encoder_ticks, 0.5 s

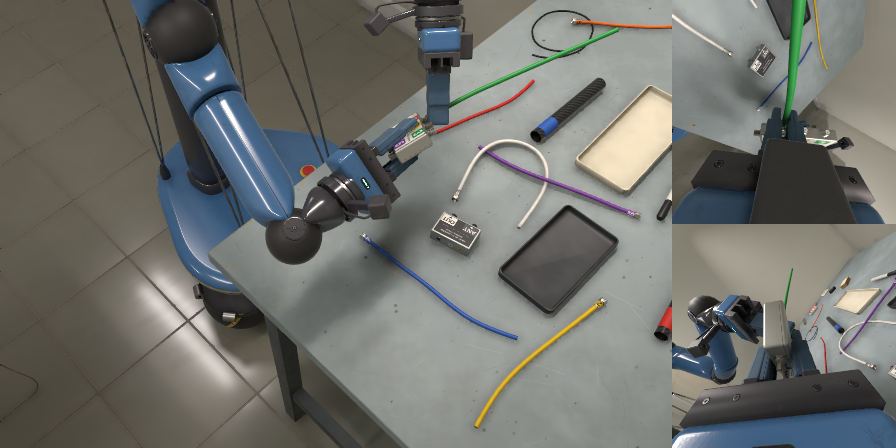R joints 20 25 47 94 -102 119, 568 -162 224, 17 98 13, 70 -3 -71, 24. L joints -29 20 93 11 -80 68, 574 -107 224, 39 -43 -81, 48 -66 58, 10. Torso joints 775. Base. Camera 876 -720 932, -35 44 -83, 79 61 -1
2277,2334,2587,3121,889,3406,24,1718,2280,3109,2175,1139,2816,10,775,0,0,2048

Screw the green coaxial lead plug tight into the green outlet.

2273,2331,2598,3115,887,3413,1,1687,2470,2872,2091,877,3030,0,775,0,0,2048
